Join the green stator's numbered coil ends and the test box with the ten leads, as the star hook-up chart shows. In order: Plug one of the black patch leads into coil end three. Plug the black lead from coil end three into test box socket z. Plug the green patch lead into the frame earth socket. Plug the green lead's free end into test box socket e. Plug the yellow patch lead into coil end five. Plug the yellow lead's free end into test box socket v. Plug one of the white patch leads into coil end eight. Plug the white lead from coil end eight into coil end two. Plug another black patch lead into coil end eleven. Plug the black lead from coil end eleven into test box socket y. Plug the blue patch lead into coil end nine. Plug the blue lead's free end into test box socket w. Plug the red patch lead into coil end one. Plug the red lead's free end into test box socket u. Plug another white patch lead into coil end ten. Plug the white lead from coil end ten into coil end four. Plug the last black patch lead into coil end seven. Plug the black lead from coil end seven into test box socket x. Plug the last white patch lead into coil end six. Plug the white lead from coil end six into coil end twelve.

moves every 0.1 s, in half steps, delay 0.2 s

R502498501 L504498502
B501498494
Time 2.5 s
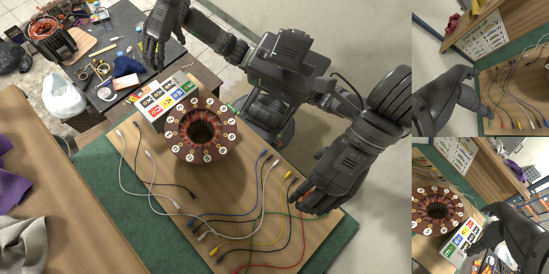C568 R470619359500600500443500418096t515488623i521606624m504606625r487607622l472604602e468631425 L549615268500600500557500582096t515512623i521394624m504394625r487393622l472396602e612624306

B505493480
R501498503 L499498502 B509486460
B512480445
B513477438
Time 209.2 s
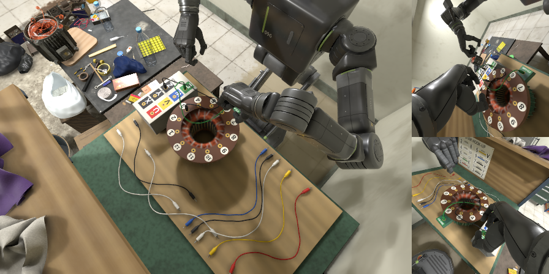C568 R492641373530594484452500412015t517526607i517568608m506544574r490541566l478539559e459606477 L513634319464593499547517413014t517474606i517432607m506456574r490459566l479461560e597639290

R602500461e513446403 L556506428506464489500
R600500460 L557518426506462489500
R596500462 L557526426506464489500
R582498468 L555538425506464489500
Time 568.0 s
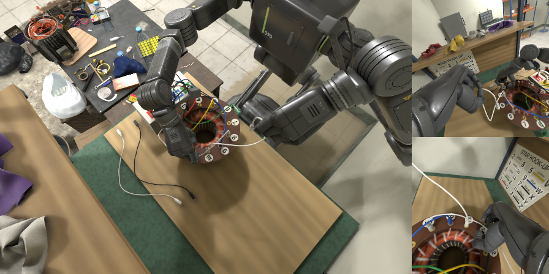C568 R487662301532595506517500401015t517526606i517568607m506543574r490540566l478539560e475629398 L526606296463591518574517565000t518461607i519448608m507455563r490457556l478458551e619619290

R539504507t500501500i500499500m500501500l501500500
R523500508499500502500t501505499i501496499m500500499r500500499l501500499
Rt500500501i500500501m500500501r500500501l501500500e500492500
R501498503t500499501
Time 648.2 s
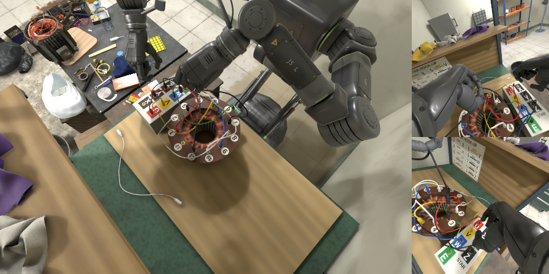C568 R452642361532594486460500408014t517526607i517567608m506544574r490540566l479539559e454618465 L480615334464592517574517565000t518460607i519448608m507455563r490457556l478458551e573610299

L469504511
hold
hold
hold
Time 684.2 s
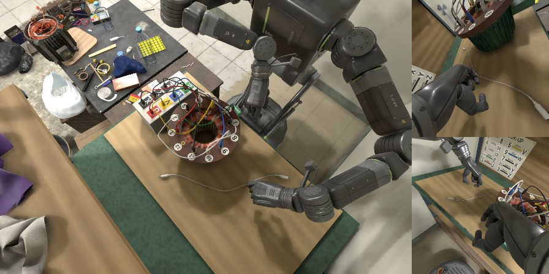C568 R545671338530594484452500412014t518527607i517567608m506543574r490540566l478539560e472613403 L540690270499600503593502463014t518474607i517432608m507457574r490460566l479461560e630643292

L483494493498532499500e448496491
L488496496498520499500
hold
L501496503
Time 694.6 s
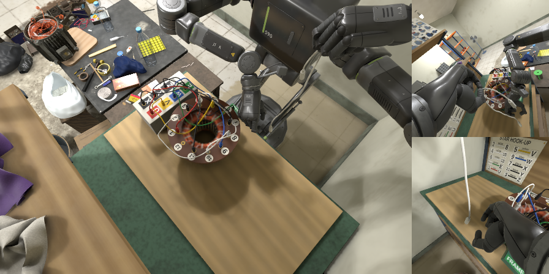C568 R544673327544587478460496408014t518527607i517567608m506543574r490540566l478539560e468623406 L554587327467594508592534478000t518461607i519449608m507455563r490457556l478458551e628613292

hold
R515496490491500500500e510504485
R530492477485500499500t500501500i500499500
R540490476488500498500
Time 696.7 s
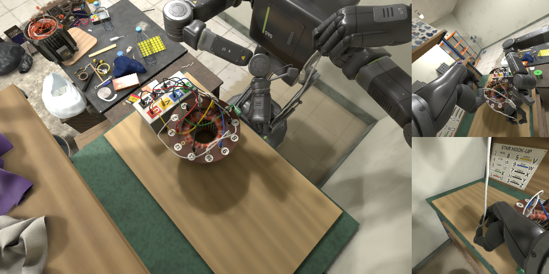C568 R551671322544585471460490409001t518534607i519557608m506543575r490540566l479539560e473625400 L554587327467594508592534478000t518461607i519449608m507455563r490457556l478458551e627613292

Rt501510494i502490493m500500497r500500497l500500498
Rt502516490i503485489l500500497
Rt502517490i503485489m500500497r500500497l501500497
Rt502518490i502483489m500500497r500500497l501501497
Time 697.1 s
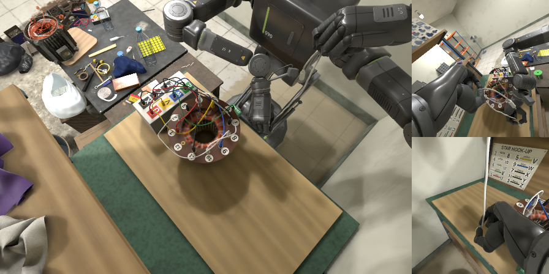C568 R551671322544585471460490409001t518534607i519556608m506544573r490540565l479539559e473625400 L554587327467594508592534478000t518461607i519449608m507455563r490457556l478458551e627613292

Rm500500497r500500497
Rt502518489m500500497r500500497l500500498
Rm500500497r500501497l500500498
R498494504 L501498503502498501500
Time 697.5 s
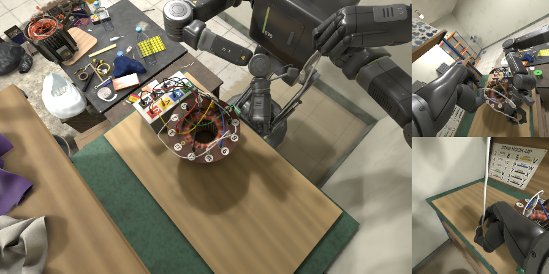C568 R551671322544585471460490409001t518534607i519555609m506544569r490540561l479540555e473625400 L554587327467594508592534478000t518461607i519449608m507455563r490457556l478458551e627613292

R490474511501498503500m500500497r500501497l500501498 L506498501506488501500
R478450520504496505500e489450521 L513496498510478498500
R465426527505492507500m500500497r500501498l500501498e482424538 L511484501513472498500
R457414534507492508500 L503474506515470497500
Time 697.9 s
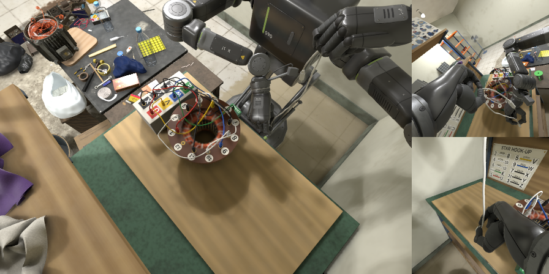C568 R550668323544585472461490409001t518534607i519555609m506544566r490541558l478540553e471621402 L555587326466594509592535484000t518461607i519449608m507455563r490457556l478458551e630613293

R448416543509490509500 L493476514515470497500
R439428552511490510500m500501499r500501499l500501499 L482490522514470496500
R429454558511490510500 L473514531513470498500
R422476563512490511500e467476584 L465536536514470498500e501492503
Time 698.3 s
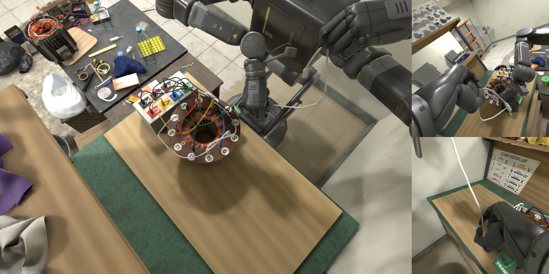C568 R542655329540589478466492406001t518534607i519555609m506544563r490542557l478541551e468609411 L556583327466593511594533505000t518461607i519449608m507455563r490457556l478458551e629610293

R418490566512490511500e467490589 L462550539514470498500
R419496564511490510500e471502586 L460552538515472497500
R424510559509490509500e474514579 L451546542515472497500
R434526549507492508500e479520566 L444540543515470497500
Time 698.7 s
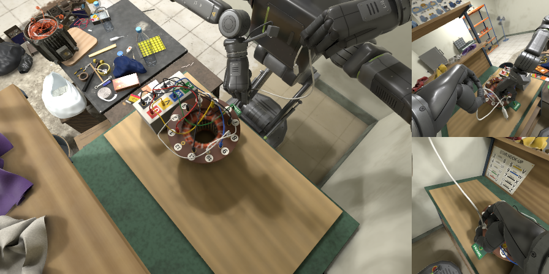C568 R525648343534593488474498404001t518534607i519555609m506545563r490542556l478542550e459604433 L548591334465593513591530530000t518461607i519449608m507455563r490457556l478458551e626607293

R455546526506494505500 L457546527514470498500
R475556505 L475554505514470498500
R489544483 L491542482514470498500
R494522472 L497524471514472498500
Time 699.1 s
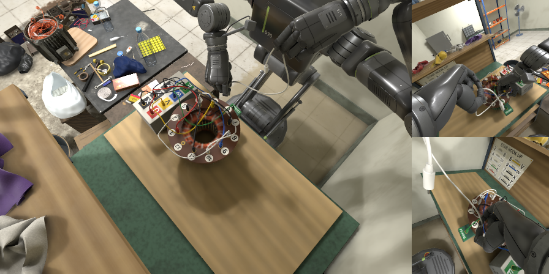C568 R513653351530595494479501402001t518534607i519555609m506545563r490542556l478542550e456608441 L539599341465592516584524548000t518461607i519449608m507455563r490457556l478458551e620603293

R494506468 L496508469510482498500
R493502469t502519489i504482488r499501500 L493500471
R494500472 L493498471
R496500473 L493500474
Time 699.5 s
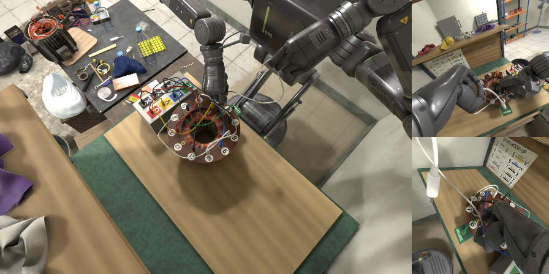C568 R511660346530595495479501402001t518534607i519555609m506545563r490542556l478542550e456612438 L537606336462591518574518565000t518461607i519449608m507455563r490457556l478458551e620605293

R498498483 L497500485
R498498495 L500498496
hold
hold
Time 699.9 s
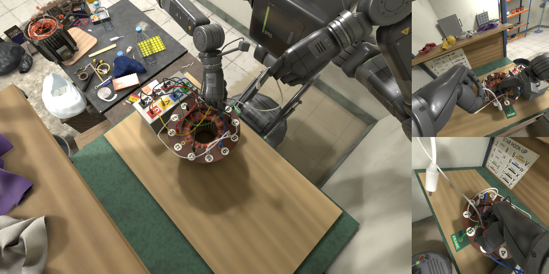C568 R510660340530595495479502402001t518533608i518555609m506545563r489543556l478542550e457612433 L536606331463591518574518565000t518461607i519449608m507455563r490457556l478458551e622608292

hold
hold
hold
L503498504
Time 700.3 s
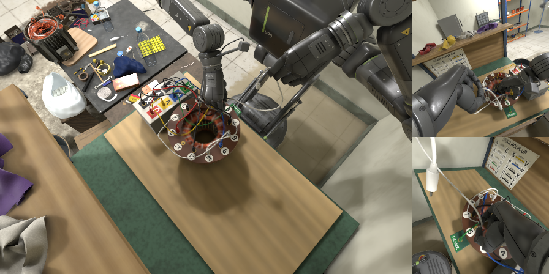C568 R510660340530595495479501402001t518533608i518555609m506545563r489543556l478542550e457612433 L536606330463591518574518565000t518461607i519449608m507455563r490457556l478458551e622608292

hold
hold
hold
R500502496
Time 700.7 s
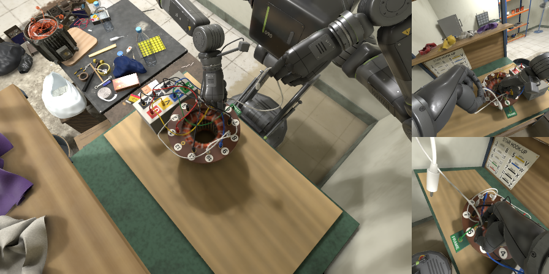C568 R510660340530595495479501402001t518533608i518555609m506545563r489543556l478542550e457612433 L536606330463591518574518565000t518461607i519449608m507455563r490457556l478458551e622608292

R499504488
R499502484
R498498486
hold
hold
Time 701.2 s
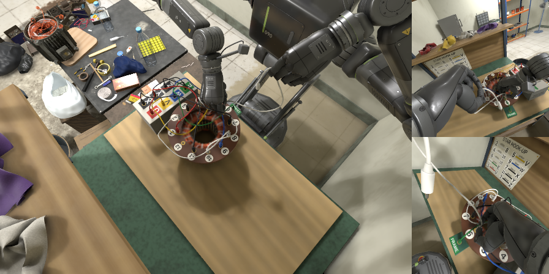C568 R510661338530595495479501402001t518533608i518555609m506545563r489543556l478542550e457613432 L536606330463591518574518565000t518461607i519449608m507455563r490457556l478458551e622608292

hold
hold
hold
hold
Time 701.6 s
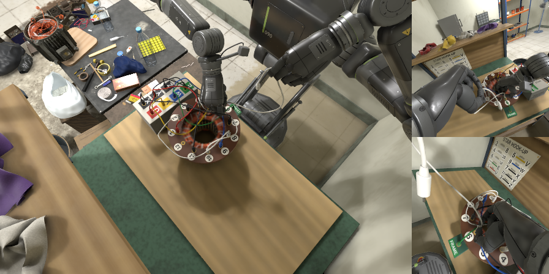C568 R510661337530595495479501402001t518533608i518555609m506545563r489543556l478542550e458613431 L536606330463591518574518565000t518461607i519449608m507455563r490457556l478458551e622608292

R500502504493500505500e498496508
R501504507487500507500
R501510507490500506500
R502512505
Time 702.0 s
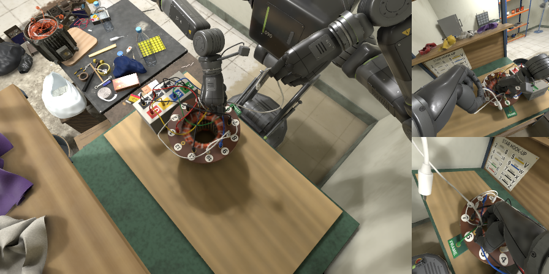C568 R510661337528596492479498402001t518533608i518555609m506545563r489543556l478542550e457613431 L536606330463591518574518565000t518461607i519449608m507455563r490457556l478458551e622608292

hold
R501504503
hold
hold
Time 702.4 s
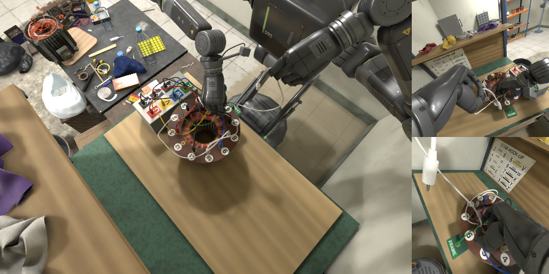C568 R510663337527596489479495402001t518534607i518555609m506545563r489543556l478542550e457614432 L536606331463591518574518565000t518461607i519449608m507455563r490457556l478458551e622608292

R501508503t504526481i506476480l500500501
R501514503t504529479i507474478
R500518504i507474477
R499518506t504529478l501500500
R499522506
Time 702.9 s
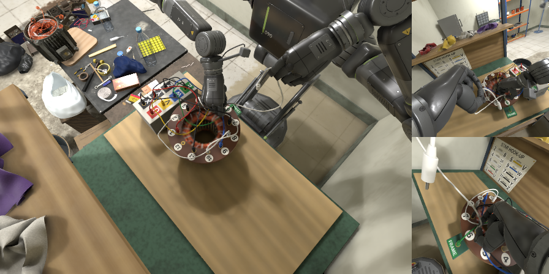C568 R510664337527596489479495402001t518534607i518555609m506545563r489543556l478542551e457615432 L536606331463591518574518565000t518461607i519449608m507455563r490457556l478458551e622608292

R499522506
R499520506
hold
R500518504
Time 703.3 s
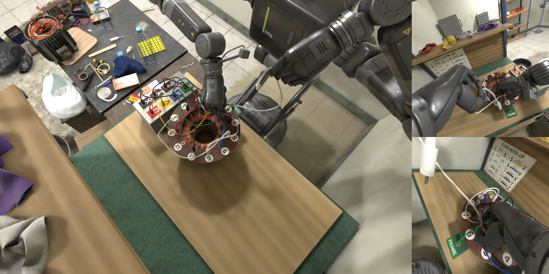C568 R510665338526596488479494402001t518535607i518556609m506545563r489543556l478542551e456616432 L537606331462591518574518565000t518461607i519449608m507455563r490457556l478458551e622608292

R500518504
R500516504
R501506503
R500494500
R500492500e505488496
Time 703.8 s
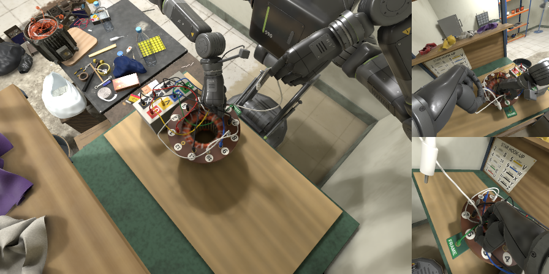C568 R510666338526596488479494402001t518535607i518556609m506545563r489543556l478542551e457616432 L537606331463591518574518565000t518461607i519449608m507455563r490457556l478458551e622608292

hold
hold
Rt504529478i507472476
hold
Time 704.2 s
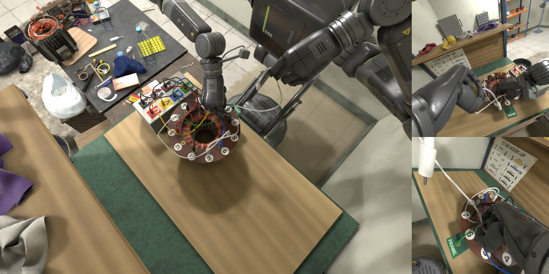C568 R510665338526596490479495402000t517535607i518556610m506545563r489543556l478542551e457614432 L536606330462591518574518565000t518461607i519449608m507455563r490457556l478458551e623608292

hold
R501498503
R500500500t505528478i507472476
Rt503522485i505478482m500500502r500499502l500499501
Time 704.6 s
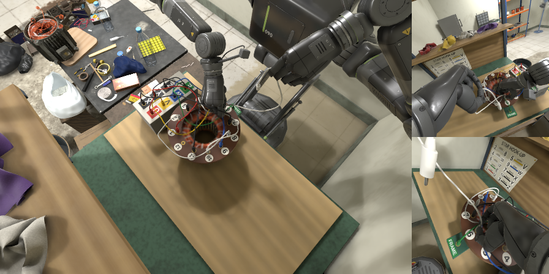C568 R510665338527596489479495402000t517536608i518557610m506545563r489543556l478542551e457614432 L536606331463591518574518565000t518461607i519449608m507455563r490457556l478458551e623608292

R499502502t502508494i502493493m500499507r500499503l501499503
Rt501497499i500505497m500500508r501498508l501497506
Rt500495500i499507497m500501507r501498508l501498507
R502498501t500494501i499508499m500500506r500498507
Rt500496500i499504501m500500502r500499505
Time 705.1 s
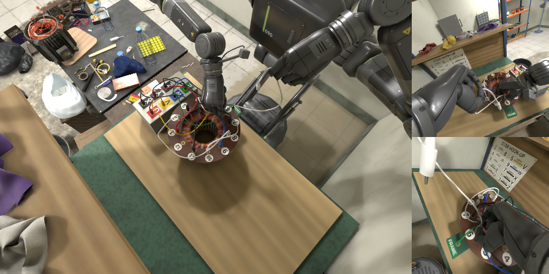C568 R510665338527596489479495402000t518535607i519557608m506544569r490542559l478540554e457615432 L536606331463591518574518565000t518461607i519449608m507455563r490457556l478458551e623608292

Rt500499499m500500501r500500504l500500501
Rm500500501r500500503
Ri500499500
R499494502
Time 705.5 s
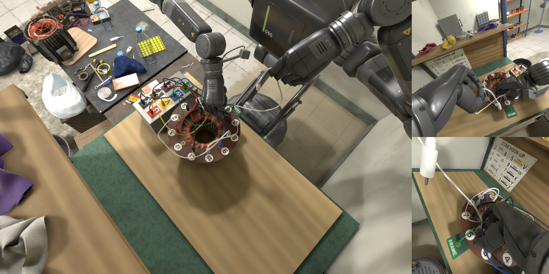C568 R510665337526596489479495402009t518530606i518564608m507544574r490540568l479539559e457615432 L536606330463591518574518565000t518461607i519449608m507455563r490457556l478458551e623608292

R501470503
R500444504t500499500i500501500
R498428504r500500499
R496424503t500498500i500502500r500500498
R495428504
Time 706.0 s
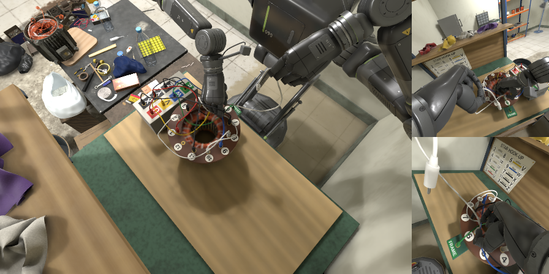C568 R510660337527596489479495402009t518530606i518563608m507544574r490540568l479539559e457612432 L536606330463591518574518565000t518461607i519449608m507455563r490457556l478458551e623608292

R495436504i500502500e509464509
R496458503e506476505
hold
R501496503
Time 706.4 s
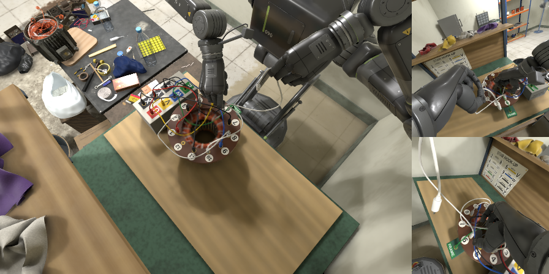C568 R509646338527596489479495402011t518528606i518565608m507544574r490540567l479539559e459605434 L536606330463591518574518565000t518461607i519449608m507455563r490457556l478458551e623608292

hold
hold
hold
hold
